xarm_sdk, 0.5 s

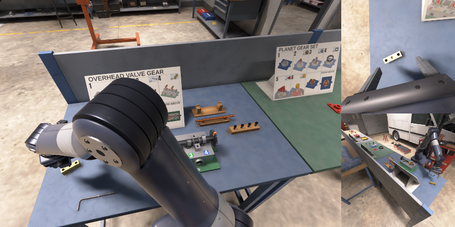R 396 443 99, 29 18 -94, 28 -95 -10, 90. Base. Head -11 46. Camera 20 139 666, 68 -14 -72, -20 -98 0
arm.set_servo_cartesian([395.7, 443.0, 99.3, -174.0, -19.3, 14.4])
arm.set_gripper_position(692)
base.move(0.0, 0.0, 0.0)
head.move(-11.4, 45.9)

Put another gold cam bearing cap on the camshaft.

arm.set_servo_cartesian([397.0, 481.1, 61.1, -179.2, -21.4, 25.9])
base.move(0.0, -0.1, 0.0)
